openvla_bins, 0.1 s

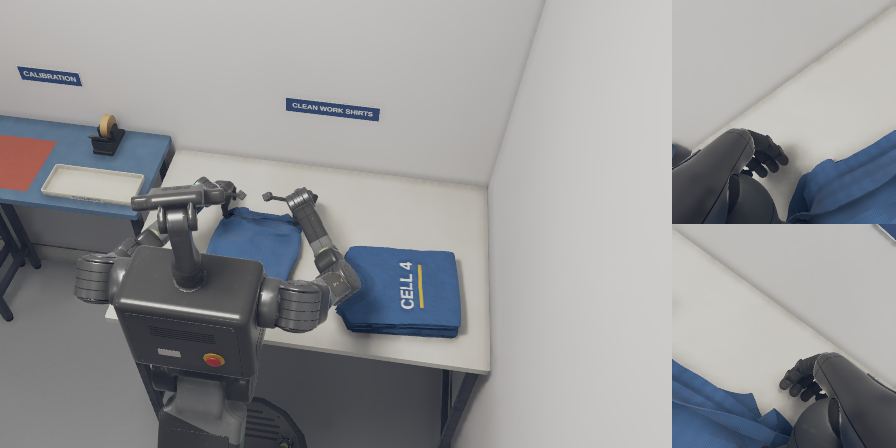R -124 -34 2151, -10 59 80, 14 -79 60, 64, tips 15 7 124, 21 86 126, 4 86 125, -13 87 122, -28 89 109. L -348 -58 2161, 4 61 79, -13 79 -60, 64, tips 15 -7 124, 21 -86 126, 4 -86 125, -13 -87 122, -28 -89 109. Base. Camera 2444, 4 -65 -76

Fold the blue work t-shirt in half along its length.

128 129 128 125 128 128 167 128 128 128 128 128 128 128 128 128 128 128 128 128 128 128 128 129 128 125 128 128 171 128 128 128 128 128 128 128 128 128 128 128 128 128 127 128 128 128 128
